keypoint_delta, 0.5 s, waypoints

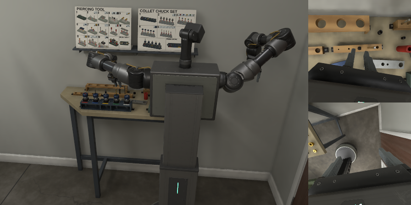R 651 743 1778, 0 100 0, 100 0 -10, 110. L -269 923 2053, 15 91 39, 94 0 -35, 26. Base. Camera 1032, 1 46 89, 100 -1 0

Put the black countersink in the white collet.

R500500500 L509545519499500502499500502 B500500500
